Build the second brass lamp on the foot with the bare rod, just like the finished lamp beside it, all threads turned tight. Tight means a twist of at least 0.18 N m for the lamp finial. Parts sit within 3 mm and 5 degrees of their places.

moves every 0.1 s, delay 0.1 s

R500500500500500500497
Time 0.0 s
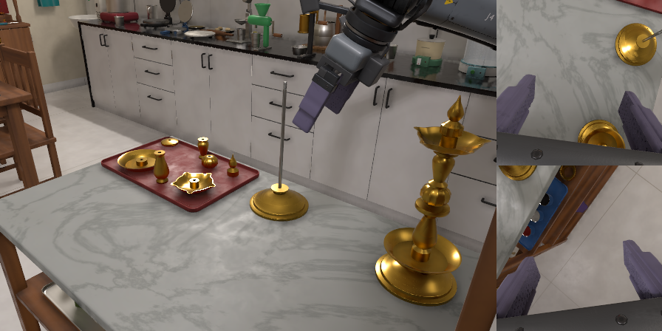C527 R579572522478594473487524596094e665489549 L528555397466591524558501582094e622528407

R504501506501502501500 L501497503
R509502517503505502491 L502493508
R517504530505509503500 L503488513
R523505541507512504485 L504483518
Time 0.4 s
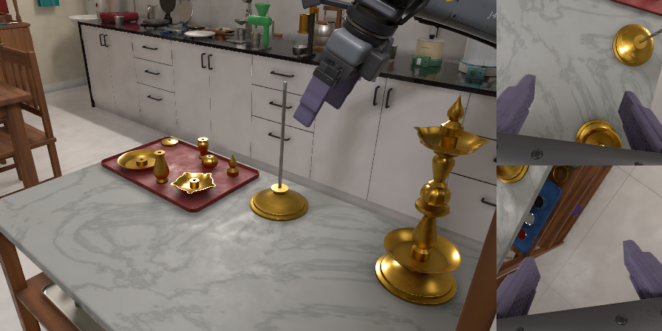C527 R583573529474594480494520598085e672490553 L529551400466591523558501582094e624529403

R527506546508514505500 L505481521
R527506548509515506494 L505481522
R527506548508515507500 L505480521
R527506547507514508494 L505480522
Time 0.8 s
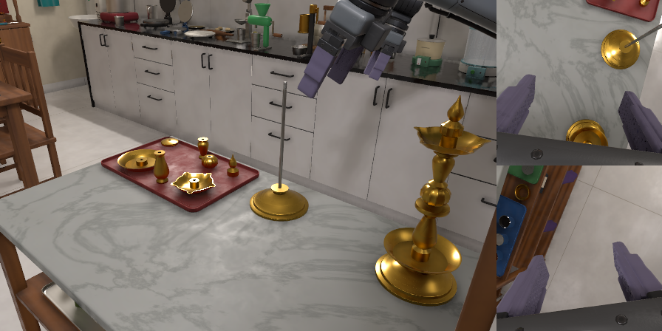C527 R595575550463593499515508599073e692491561 L531543410466591523558501582094e624529391

R527506548507514508500 L505480522
R527505548508514508493 L505480522
R527504548507514509500 L505480521
R528505547507514509494 L505481521
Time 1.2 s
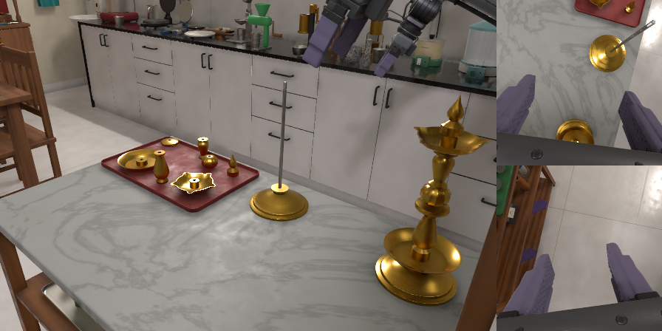C527 R606578568455588515533500594060e707490564 L533535419466591523558501582094e621528384

R528505548507514510500 L505480522
R527504548506513511494 L504480522
R528504548506513511500 L504480522
R528504547506513511500 L505480522
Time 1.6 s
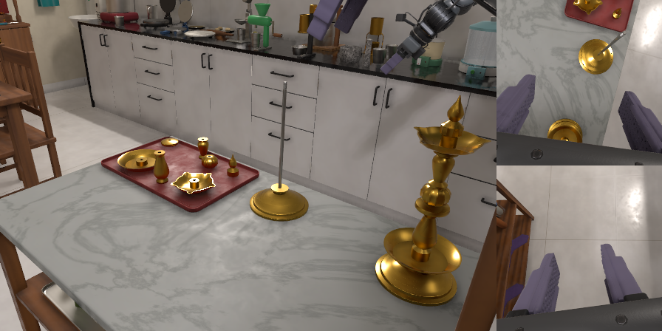C527 R620580592447576536554498584048e724488564 L536525429466591523558501582094e610524377

R523503538505510510500 L504483517
R516502527504507507500 L503489512
R508501515502504504500 L502494507
R503501505501502501497
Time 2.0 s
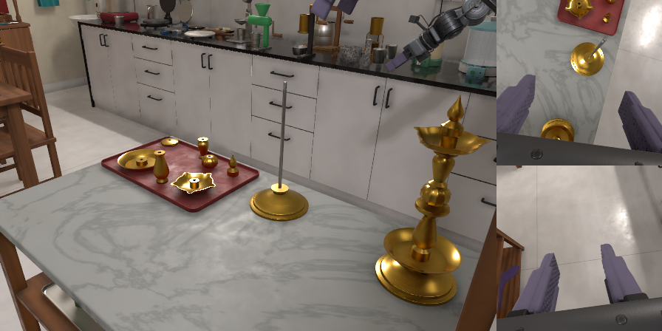C527 R628581605444568546564500577048e729488562 L537520435466591523558501582094e605522376

R500501501501500500497
R499500499500500500500
R500500499500500500497
hold
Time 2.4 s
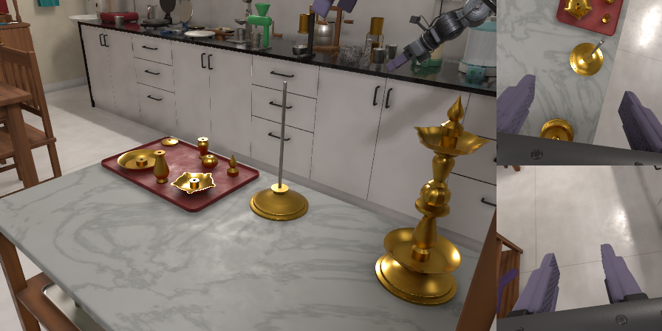C527 R628581605444568547564500577045e729488562 L537520435466591524558501582094e605522376

R500500500
hold
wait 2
B501499502
B502496507
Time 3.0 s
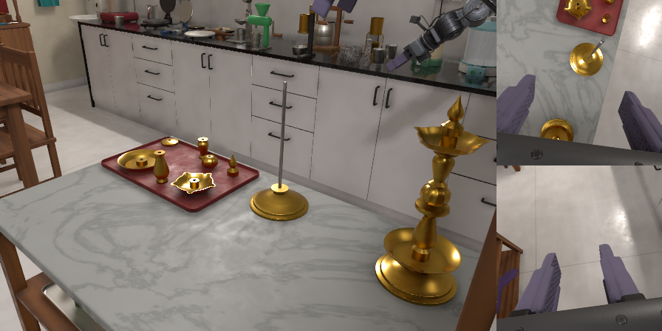C527 R628581605444568547564500577045e728488562 L537520435466591524558501582094e605522376

B505491513
L500500501 B508487520
B511483527
B513479534
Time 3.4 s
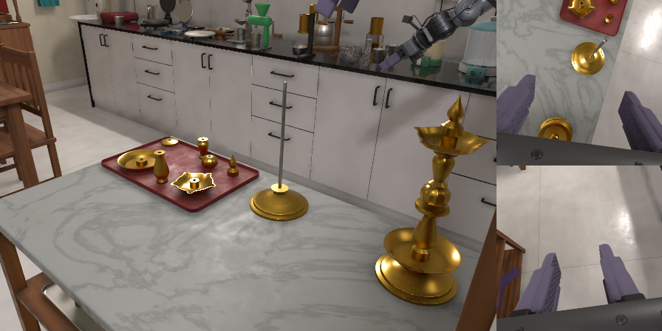C527 R621581608441568544560500580045e725488568 L538520433465591522554500584094e608523378

B515476540
B518472546
B520469551
B522466556
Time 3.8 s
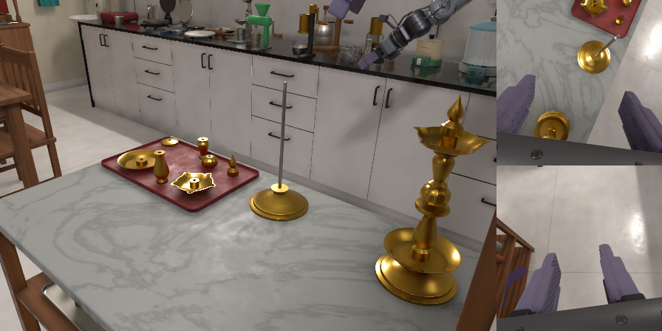C527 R601581612436568536549500587045e710488585 L542520429462591517542500591094e617523382

B524463561
B527460566
B529458570
B530456573
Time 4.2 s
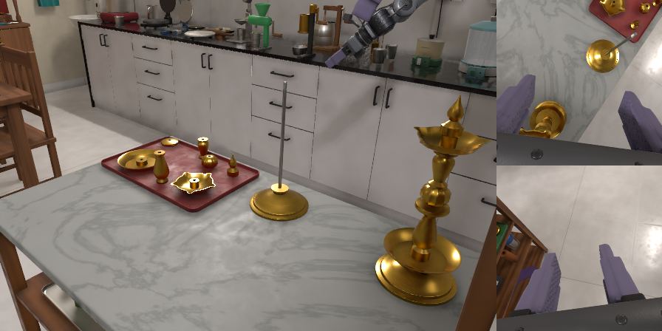C527 R565581614430568521529500596045e675488614 L549520422459591509521500598094e633523395

B531454576
B532453578
B533452580
B533451582
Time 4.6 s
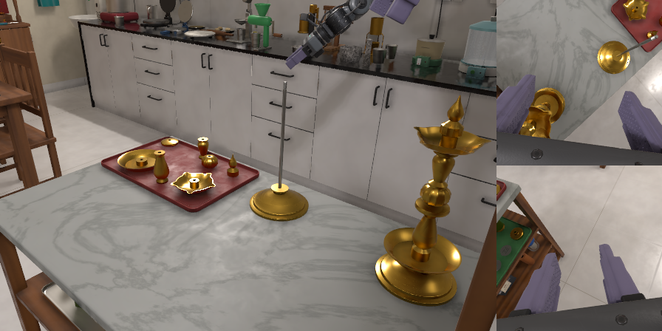C527 R533581609427568506508500600045e645488629 L556520418458591500500500600094e644523406

B534451583
B534451583
B534451582
B533451581
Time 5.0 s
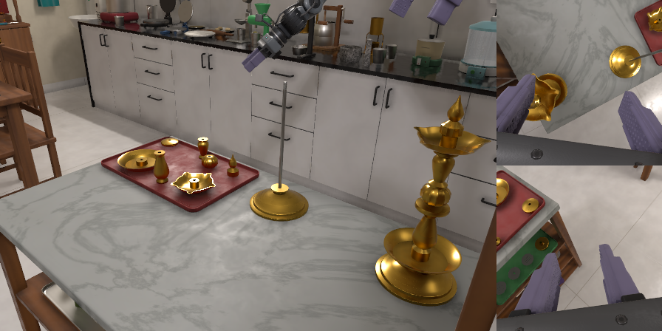C527 R495581593428568487482500598045e599488642 L567520414460591489475500597094e654523425

B533452579
B532453578
B531455576
B529457572
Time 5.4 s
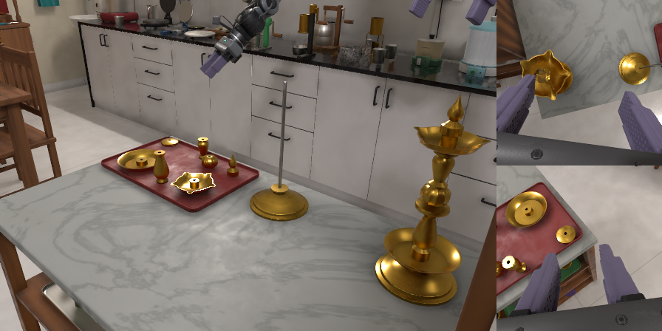C527 R464581570433568470459500591045e552488642 L577520414463591480452500588094e659523446

B528459569
B526461565
B524463560
B522466555
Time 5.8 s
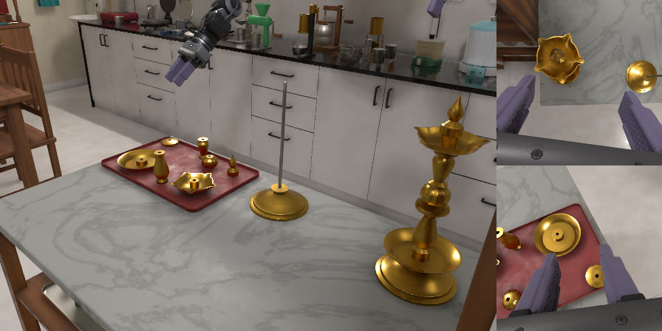C527 R443581544441568457441500581045e513488633 L586520415468591473435500576094e660523464

B520470550
B517473545
B514476539
B512480532
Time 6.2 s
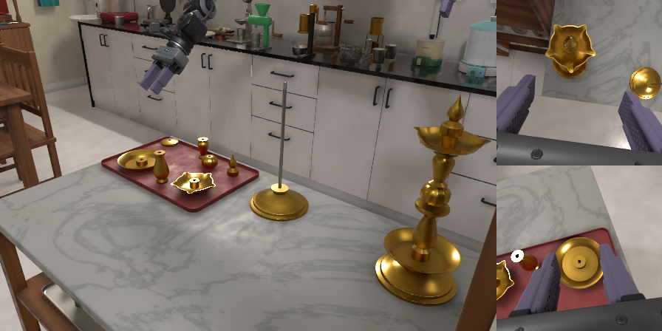C527 R430581521449568448428500570045e481488618 L593520418474591468423500564094e657523480

B510484526
B508488520
B505492513
B502496506
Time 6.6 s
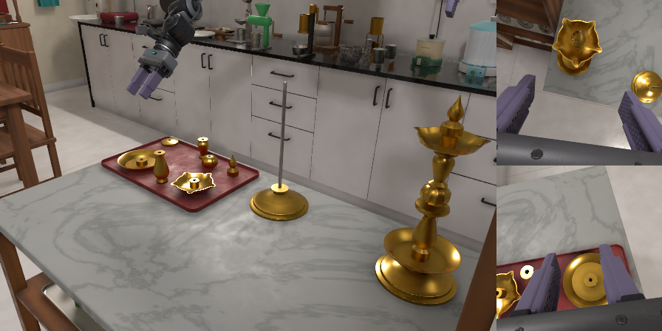C527 R426581512452568444424500565045e471488612 L595520419476591466419500559094e655523485

hold
hold
hold
hold
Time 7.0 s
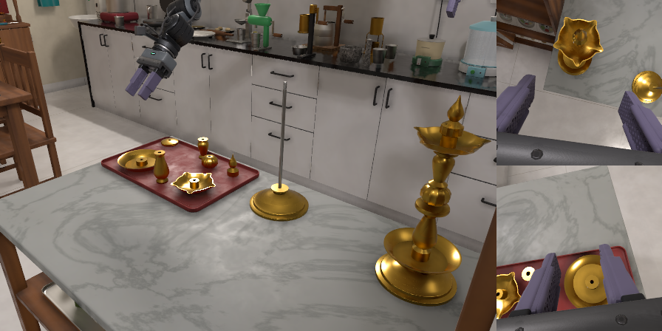C527 R427581512452568444424500565045e471488612 L595520419476591466419501559094e655522485

R500501500 L500501500
R500506500e500505500 L500505500e500505500
R500513500e500513500 L500513500e500513500
R501520500e500520500 L500520500e500519501
R500525500e501523498 L500525500e499522504
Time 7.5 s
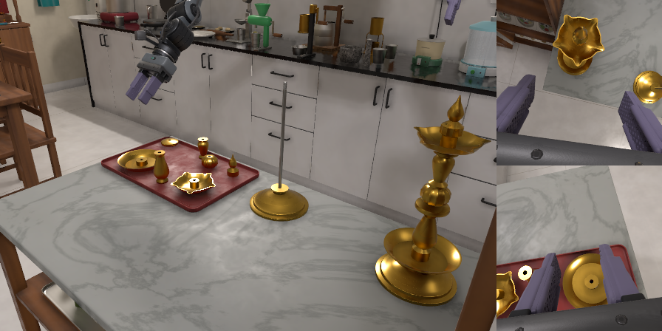C527 R426586512452568444424500565045e471494612 L595525419476591466419501559094e655528486

R500524500e501522498 L500524500e499522503
R500521500e500521500 L500522500e500521501
R500520500e500520500 L500520500e500520500
R500520500e500520500 L500520500e500520500
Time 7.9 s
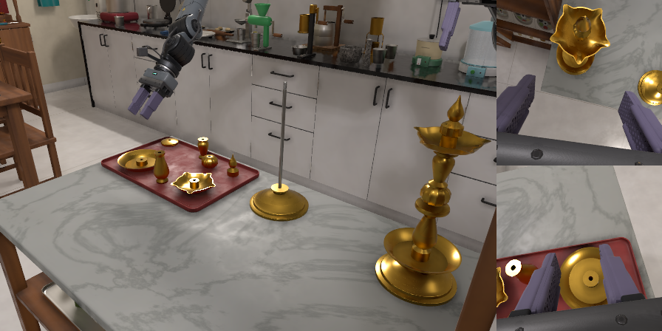C527 R427596511452568444424500565045e471503611 L595536419476591466419501559094e655537487

R500519500e500520500 L500519500e500520499
R500519500e500520501 L500519500e500520499
R500516500e499518502 L500515500e501519496
R500509500e498511503 L500508500e501513495
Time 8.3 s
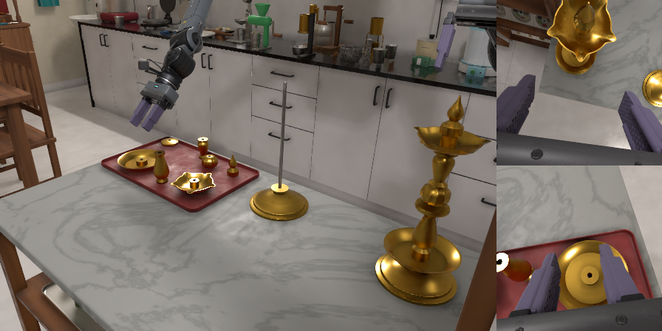C527 R427605512452568444424500565045e471512611 L595544419476591466419501559094e655546486

hold
hold
hold
hold
